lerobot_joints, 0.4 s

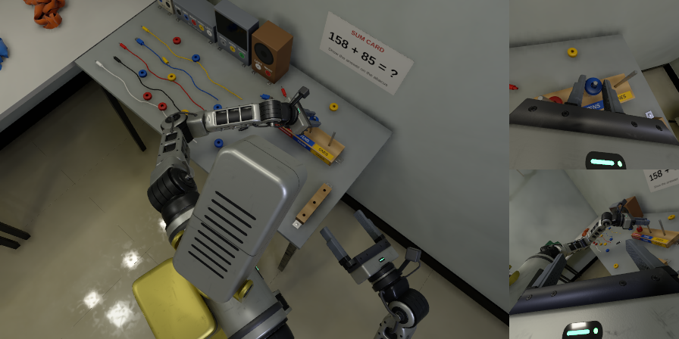R joints 27 32 -5 132 -72 68 0, 331 -62 320, 4 100 -7, 90 -7 -44, 110. L joints 31 53 -28 110 -137 61 24, 555 276 114, 75 -17 -64, -22 -98 0, 31. Torso joints 350. Base. Camera 45 -113 1092, 23 33 -92, 83 -56 1
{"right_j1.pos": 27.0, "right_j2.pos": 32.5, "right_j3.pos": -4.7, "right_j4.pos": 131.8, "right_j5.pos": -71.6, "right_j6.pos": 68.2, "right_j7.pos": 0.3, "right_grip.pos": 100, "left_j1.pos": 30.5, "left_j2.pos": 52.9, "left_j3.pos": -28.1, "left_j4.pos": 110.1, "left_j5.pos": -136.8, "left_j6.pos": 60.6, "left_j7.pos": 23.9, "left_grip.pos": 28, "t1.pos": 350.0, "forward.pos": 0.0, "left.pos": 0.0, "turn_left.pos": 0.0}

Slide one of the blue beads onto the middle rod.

{"right_j1.pos": 27.0, "right_j2.pos": 32.5, "right_j3.pos": -4.7, "right_j4.pos": 131.8, "right_j5.pos": -71.6, "right_j6.pos": 68.2, "right_j7.pos": 0.3, "right_grip.pos": 100, "left_j1.pos": 24.3, "left_j2.pos": 50.8, "left_j3.pos": -29.6, "left_j4.pos": 106.2, "left_j5.pos": -142.1, "left_j6.pos": 52.7, "left_j7.pos": 23.5, "left_grip.pos": 0, "t1.pos": 350.0, "forward.pos": 0.1, "left.pos": 0.0, "turn_left.pos": 0.0}
